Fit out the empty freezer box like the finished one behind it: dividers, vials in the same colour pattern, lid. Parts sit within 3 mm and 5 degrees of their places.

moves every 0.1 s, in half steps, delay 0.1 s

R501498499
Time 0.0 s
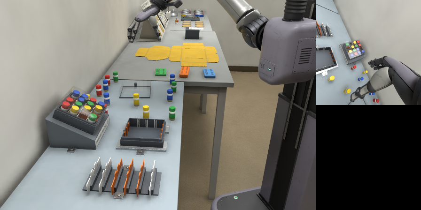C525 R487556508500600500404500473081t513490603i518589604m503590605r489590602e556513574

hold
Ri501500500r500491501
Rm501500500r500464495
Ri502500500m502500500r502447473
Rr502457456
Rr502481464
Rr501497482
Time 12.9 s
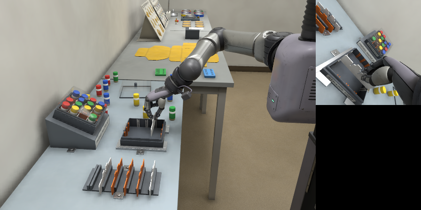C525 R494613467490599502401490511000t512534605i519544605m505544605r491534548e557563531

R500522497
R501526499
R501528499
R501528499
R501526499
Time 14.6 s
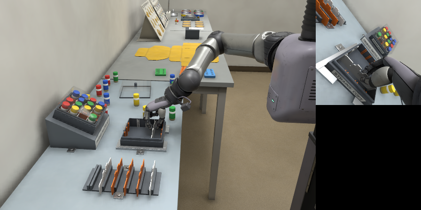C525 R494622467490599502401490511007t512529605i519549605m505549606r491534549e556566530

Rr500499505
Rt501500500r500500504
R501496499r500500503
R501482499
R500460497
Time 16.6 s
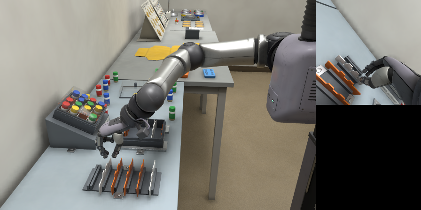C525 R463615414492600502401491510009t513528605i519550605m505550606r492533555e524566479

R495514490
hold
R501502499499500501500
hold
hold
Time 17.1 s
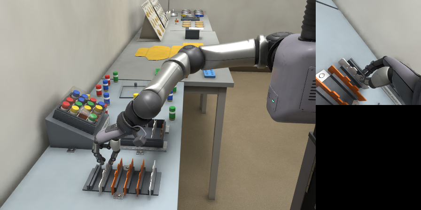C525 R462617412491600502401491511009t513528605i519550605m505550606r492533555e524567477

hold
R500510503
R500520503499500501500e501516501
R497528503e503522500
R500526500
R500516500
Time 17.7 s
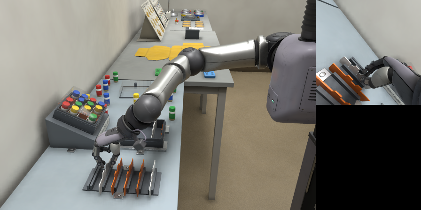C525 R461621413490600501401490511009t513528605i519550605m505550606r492533555e524569477

hold
hold
hold
Rt500505500i500496500m500495500
Rt500506500i500495500m500494500
Rt500506500i500495500m500494500
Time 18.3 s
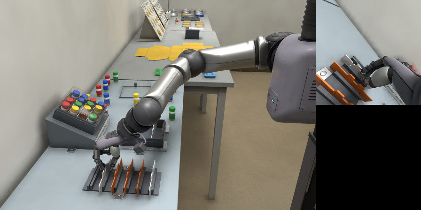C525 R462622413490600501401490511002t513532605i520547606m505546606r492533555e524570477

Rt500505500i500494500m500495500
Rt500504498i500498499m500498498
Rt501509496i499497498m500496497r500500498
R501496499t501510496
R501482499t501511497i499496499m499495498r500500497
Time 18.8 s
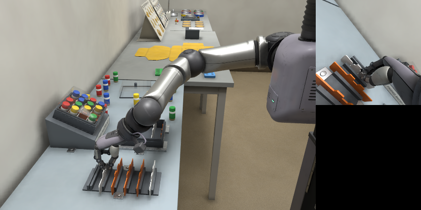C525 R462622413490600501401490511000t513534604i520545605m506544605r492533554e524570477

R501462499t501510497i499495499
R503440506t501509497r500500498
R509424517i499495498m500494497r500500498e498464526
R520426543e505470554
R533440571r500500498
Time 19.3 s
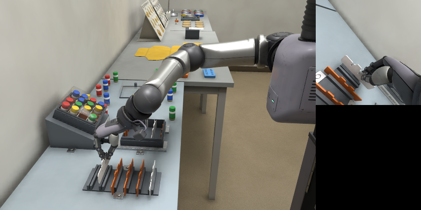C525 R462612414490599501401490511000t513534605i519544606m505544606r492533551e524565479

R546468598
R555490615r500501498e541496621
R558504623e554504625
R561508626
R560510625500502497500r500501499
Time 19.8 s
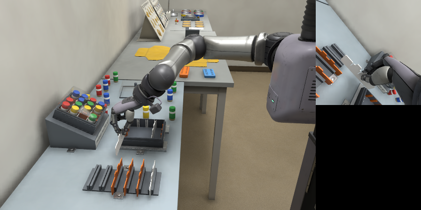C525 R473607439489599501401489511000t513534605i520544605m506544605r492534548e533563506

R560510625
R558510623e594500602
R555510615e599502593
R542516587t501510496r500501499
R527522554
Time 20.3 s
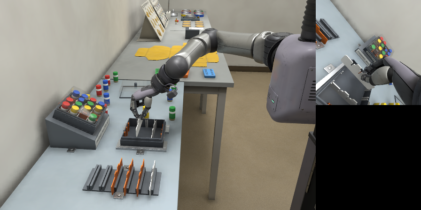C525 R485609465490600500401490511000t513534605i520544605m506544605r491536548e552562527

R512518522
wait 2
R501500499
hold
Rt501510497m499495498r500499500
hold
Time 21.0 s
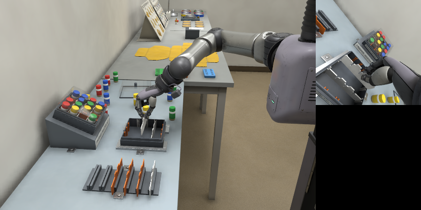C525 R487612468491600501401491511000t513534604i520544605m506544605r491536547e554563529

hold
Rr500499501
hold
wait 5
R500502500500498503500
R499504499500496503500
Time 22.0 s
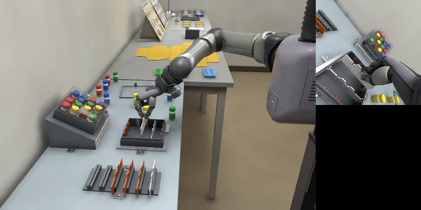C525 R486612468491600501401491511000t513534605i520544605m505544606r492535548e554563529

R499508499500494506500
R499508499
R500512500500496503500
R501514499
R501518499
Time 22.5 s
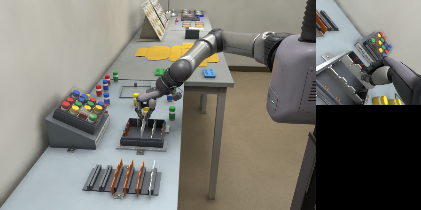C525 R486614468488599500401488508000t513534605i520544605m505544606r492535548e555564530

R500520497
R500524497
R501526499
R501526499
R501524499
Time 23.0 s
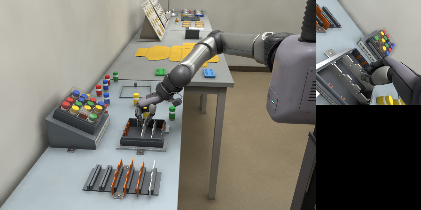C525 R486620468488599500401488508000t513534605i520544605m505544606r492535548e555566529

R501516499
hold
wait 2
Rt501508498i499497499m500496499r500499500
Rt500503499i500499499m500499499
Rt500499500i500501500m500501500r500501500
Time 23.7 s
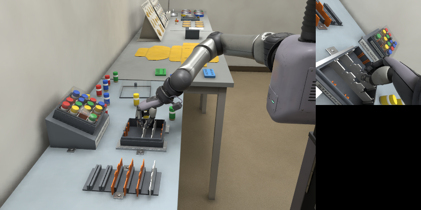C525 R486622468488599500401488508000t513534605i519545605m505544606r492534548e555567529

Rt500498500i500502500m500502500r500501500
Rt500497500i500503500m500503500
Rt500496500i500504500m500504500
Rm500504500r500499503
R500500497r500499505
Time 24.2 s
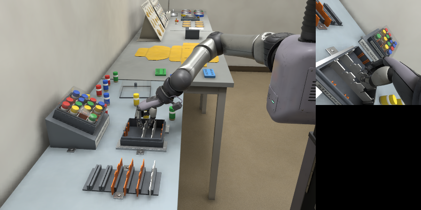C525 R486622468488599500401488508005t512531605i520548605m505548606r492535548e555567529

hold
Rm500500499r500500504
R501496499r500500503
R501482499
R501462499
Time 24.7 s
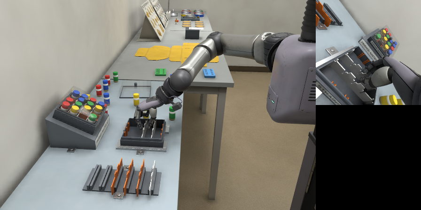C525 R486622468488599500401488508009t513529605i520550606m505550605r492534555e555566529

R500432494
R502414486e496474499
R505424453
R512452416501502499500
R513486385
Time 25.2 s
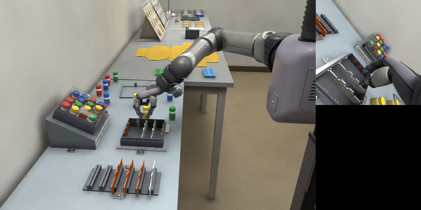C525 R487608464488599500401488508009t513529605i520550606m505550605r492534555e551562527

R517504369
R516516366501502499500e412520404
R518518365
R518520365
R518518365500502500500
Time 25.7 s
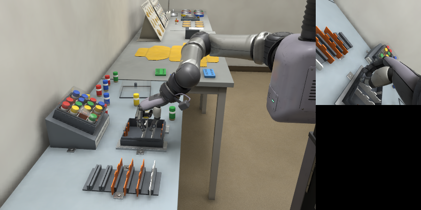C525 R490610437489599501401489510009t513529605i520550606m505550605r492534555e533565506

R518518368e448520376
R517518375499502499500e459512379
R515522403e471496404
R508522437e484494437
R506518470500500500500
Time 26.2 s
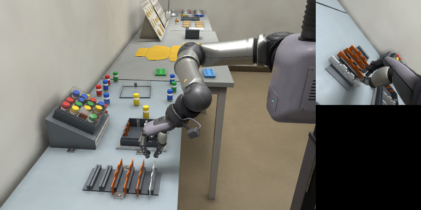C525 R493614412490600501401490511009t513529605i520550606m505550605r492534555e524566484

R502512489
hold
hold
hold
hold
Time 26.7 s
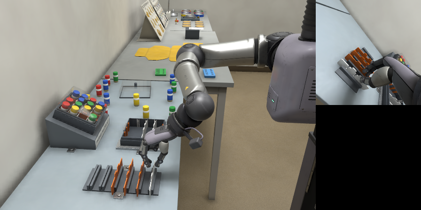C525 R494616409490600501401490511009t513529605i520550606m505550605r492534555e524566482

hold
R501512501
R501522501
R500530500501500499500
R500528500
R501520499
hold
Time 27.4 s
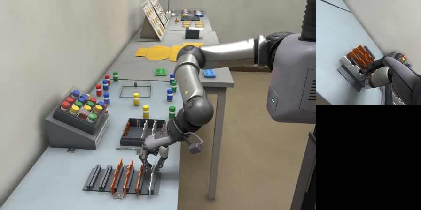C525 R493621409491600501401491511009t513529605i520550606m505550605r492534555e524568482

hold
hold
Rt500506500i500495500m500496501
Rt500507500i500494500m500495501
Rt500507500i500494500m500495500
Rt500504499i500498499m500498499
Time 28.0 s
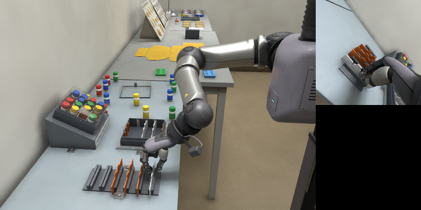C525 R494622409491600501401491511002t513532605i520547606m505547606r492534555e524569482

Rt501508497i499496498m500497498r500500499
Rt501511495i499495497m500495497r500500497
R500496500i499495498
R500482500
R500462500t501510497r500500498
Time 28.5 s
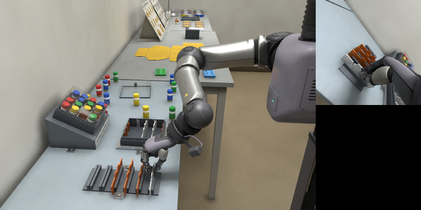C525 R494622409491600502401491511000t513535604i520545605m506545605r492534553e524569482

R500438506i499494498r500500498e499476513
R496424516
R488426546r500500498
R480442579
R474468609e532478605
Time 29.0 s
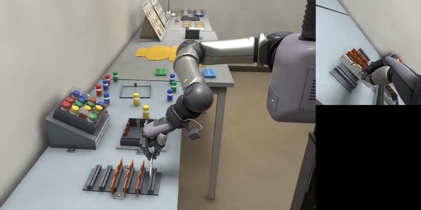C525 R493610412491600501401491511000t513535605i521544605m506545605r492534550e524563485

R470490625499500499500i498495498r500501498e545494614
R468504633e558502620
R467508635e565500610
R468510636e571498603
R468510633t502510496r500501499e575500593
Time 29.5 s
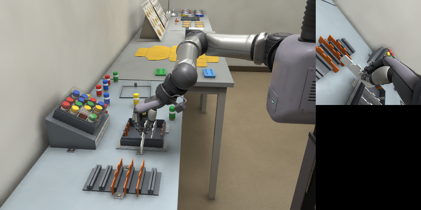C525 R486607438491600501401491511000t512535605i520544605m506545605r492535548e534561509

R468510633
R469512626
R478518596
R486520560
R494518524
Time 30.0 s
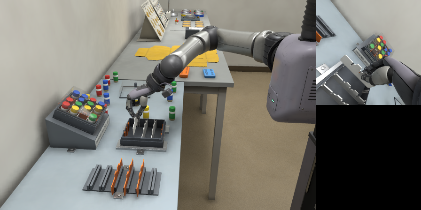C525 R479610466491600501401491511000t513535604i520544605m506545605r492536547e549560525

R497508506500500503500
R500502500
hold
hold
Rr500499501
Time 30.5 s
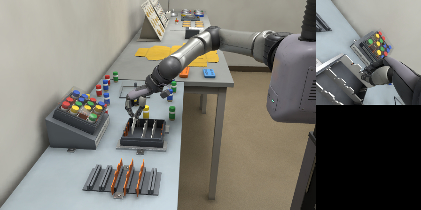C525 R478612469490600501401490511000t513535604i520544605m506545605r492536547e551561527

hold
hold
Rr500499501
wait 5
R501502499500504497500
R501504499500506497500
R501510499500506497500
R501514499
R501518499500502500500
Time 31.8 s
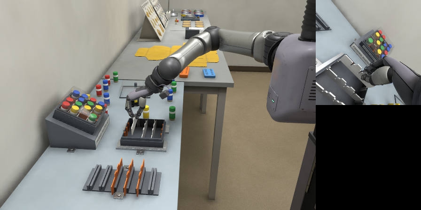C525 R478613469492600501401492513000t513535604i520544605m506545605r492534548e550561526

R501522499
R503526497
R503530497
R500530497
R500528497e498520496
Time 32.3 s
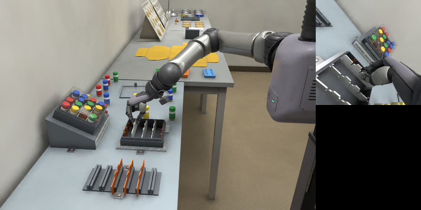C525 R479618469492600501401492514000t513535604i520544605m506545605r492534548e550563526

R501520499
hold
hold
hold
Rt501508497i499496498m500497498r500499500
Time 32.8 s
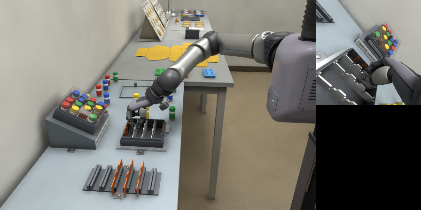C525 R479622469492600501401491514000t513535604i520544605m506545605r492534548e550565526

Rt500503499i500499499m500499499
Rt500499500i500501500m500501500r500501500
Rt500498500i500502500m500502500r500501500
Rt500497500i500503500m500503500
Rt500496500i500504500m500504500
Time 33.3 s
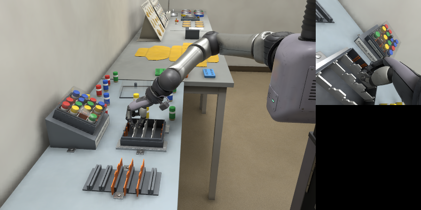C525 R479622469492600501401491514001t513533605i520546605m506547605r492534548e550565526

Rr500500502
Rr500499504
R500496497r500499505
R500482497t500499500m499500500r500500504
R500464497r500501503
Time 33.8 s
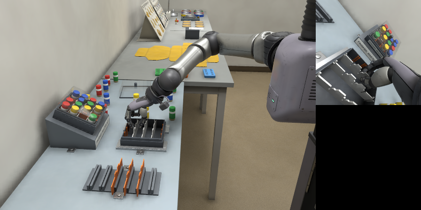C525 R479622469492600501401492514008t513529605i520550605m506551605r492533553e550565526

R501434496
R501416487
R495422455r500500501
R488448418e445484453
R481482388501498501500e427502431
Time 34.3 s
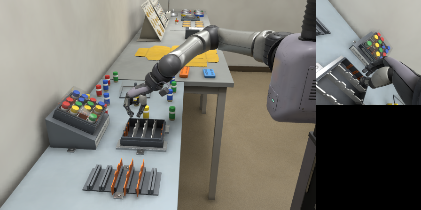C525 R478608463491600501401491514009t512529605i520550605m505550605r492534555e546559523

R480504374
R480514368501498501500
R483518368
R480518368501498501500e438518390
R480518368501496501500
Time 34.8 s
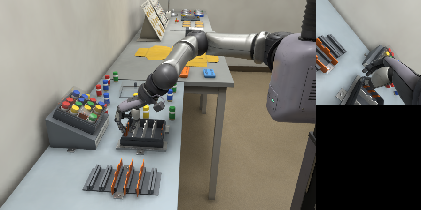C525 R473610436491600502401491513009t512529605i520550605m505551605r492534555e530561502

R481518369
R484518378
R489520406
R493522439e490518442
R496520472
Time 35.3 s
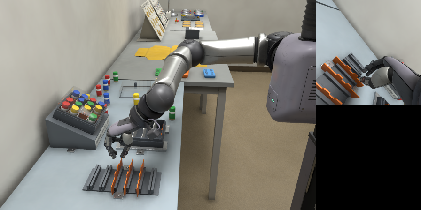C525 R470615413491600502401491511009t512529605i520550605m505550605r492534555e524564481

R500514492
hold
hold
hold
R501510499499498501500
R503520500
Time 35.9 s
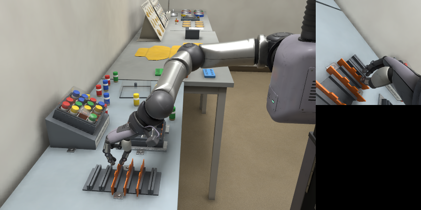C525 R470616412491600502401491511009t512529605i520550605m505550605r492534555e524566480

R503530500499498501500
R501528501
hold
R501508499
hold
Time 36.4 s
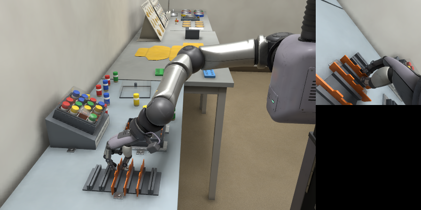C525 R470622412490599501401490510009t512529605i520550605m505550605r492534555e524568480

hold
hold
Rt500505500i500495500m500495500
hold
Rt500506500i500495500m500495500
Rt500505500i500495500m500495500
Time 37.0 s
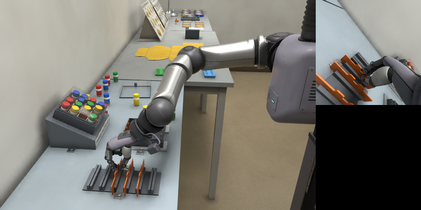C525 R470622412490600501401490510001t512533605i520546605m505546605r492534555e524568480

R501490499t500503498i499498499m500499499
R501472499t501507497i499497498m500497498r500500498
R502448504500496500500t501510496i498497498e499480513
R503426511500492500500i499496498m500497498r500500497e501470525
R508422527501480499500m500496498
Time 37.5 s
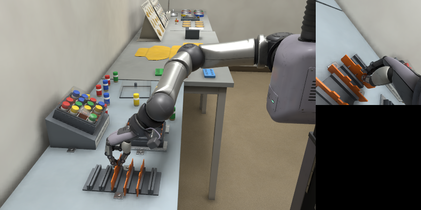C525 R470617412490600501401490509000t512534604i520545605m505545605r492534554e524566480

R512434543501468499500t501508497r500500498
R513456557501458499500r500500498
R514478564500452497500
R516492566500452497500i499496499r500500498e538494595
R516500566500450497500e542504587
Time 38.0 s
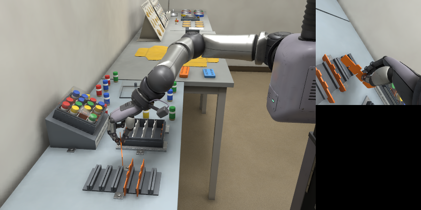C525 R472606423491600499402491483000t512534604i520545605m506545605r492534551e527559495

R514502564501450499500r500501498
R514502564501450499500
R514504564501452499500
R516504566500452497500r500501498
R514504564499452499500e546502556
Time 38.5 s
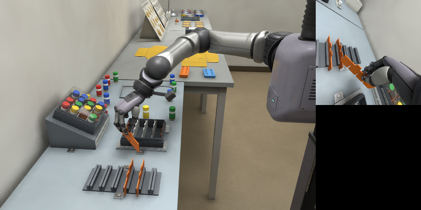C525 R475607437493600497414493449000t512534604i520545605m506545605r492535548e537559513

R514504564499450499500e546508547
R514504564500450500500e540516539
R514502564500450500500
R516506563500450500500
R516504563499450501500
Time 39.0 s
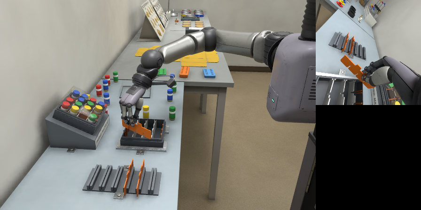C525 R478608451496600494438493422000t512534604i520545605m506545605r492536547e546561523

R516504563499450501500
R516504563499448501500
R514504564499448501500
R514502564497450500500
R514508556499456501500
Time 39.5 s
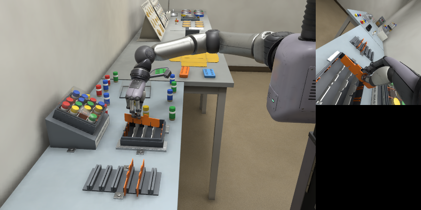C525 R481609466498600491474491404000t512534604i520545605m506545605r492536547e551564527

R510516542499466501500
R507520525499478501500e500518497
hold
hold
hold
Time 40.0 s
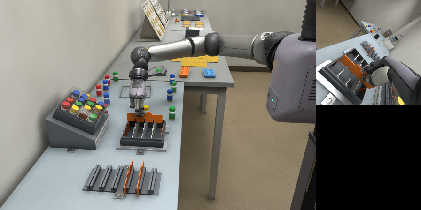C525 R482612473499599490489490401000t512534604i520545605m506545605r492536547e551567526

hold
Rr500499501
hold
hold
Rr500499500
hold
Rr500499500
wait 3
R503502500503502497500
R504506501503504494500
R506512500
R504516498
R501520499
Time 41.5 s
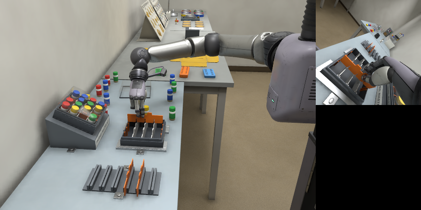C525 R483613473501600491487491401000t512534604i520545605m506545605r492534548e551567526

R501522499
R501526499
R501528499
R501530499
R501526499
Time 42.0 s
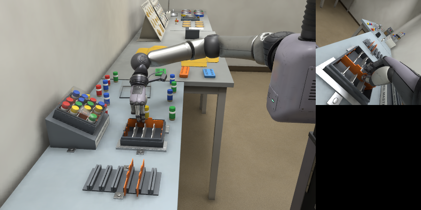C525 R483619473501600491487491401000t512534604i520545605m506545605r492534548e551569526

R501518499
R501508499
hold
hold
hold
